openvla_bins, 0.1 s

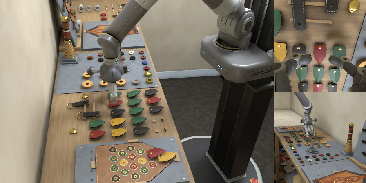R -109 21 1346, -1 81 58, -14 -58 80, 40, tips 0 -33 158, 30 125 157, 0 31 160, -30 123 159. Base. Camera 861, 2 -81 -59

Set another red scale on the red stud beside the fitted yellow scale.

124 136 132 130 136 116 68 128 128 128 128 128 128 128 128 128 128 128 128 128 128 128
